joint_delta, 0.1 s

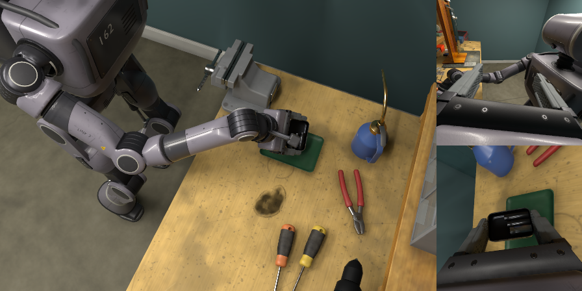R joints 58 2 -28 67 -139 71 27, 661 -33 968, 54 52 -67, 19 -84 -50, 77. L joints 69 35 -17 93 -42 86 -34, 375 151 1290, -29 -96 -7, -95 29 -6, 94. Torso joints 354. Camera 690 -606 1901, -19 44 -88, 92 40 0

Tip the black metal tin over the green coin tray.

R499501500502500500500494
